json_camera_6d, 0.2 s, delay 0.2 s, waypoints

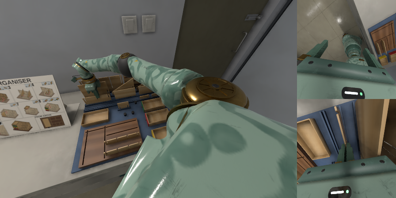R -341 -21 664, -1 69 72, -27 -69 67, 3. L -396 210 50, 0 70 72, 48 -63 61, 110. Base. Head -62 46. Camera 543, 0 -70 -72
{"right": {"position": [-0.341, -0.021, 0.664], "rotation": [-0.961, 0.193, -0.196, -0.275, -0.693, 0.667], "gripper": 0.003}, "left": {"position": [-0.396, 0.210, 0.050], "rotation": [-0.880, -0.339, 0.333, 0.475, -0.631, 0.613], "gripper": 0.110}, "base": [0.000, 0.000, 0.000], "head": [-1.075, 0.800]}

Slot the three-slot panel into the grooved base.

{"right": {"position": [-0.341, -0.033, 0.653], "rotation": [-0.959, 0.199, -0.202, -0.284, -0.693, 0.663], "gripper": 0.000}, "left": {"position": [-0.395, 0.210, 0.050], "rotation": [-0.880, -0.341, 0.330, 0.474, -0.632, 0.613], "gripper": 0.110}, "base": [0.000, 0.000, 0.000], "head": [-1.071, 0.799]}
